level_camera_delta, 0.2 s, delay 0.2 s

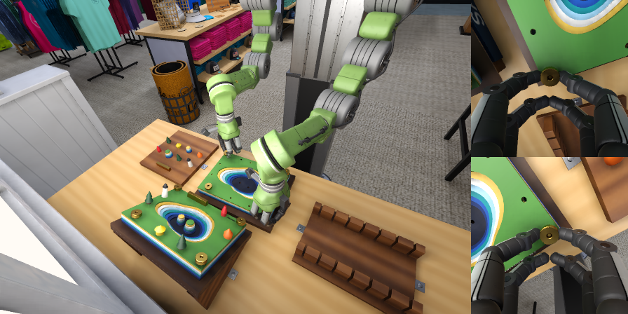R -73 557 585, 0 100 0, -43 0 90, 19, tips 18 -17 146, 18 18 146, -18 8 143, -18 -8 143. L 46 557 305, 0 100 0, 79 0 62, 19, tips 19 18 146, 18 -17 146, -18 -6 142, -18 6 142. Base. Camera 622, -7 71 70, 100 10 0

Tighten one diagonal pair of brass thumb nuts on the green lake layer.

R500500486499594500485t500514495i499480492m500492496r500508496 L485500497501600500486t500494498i500508498m500495502r500505502 B500500500
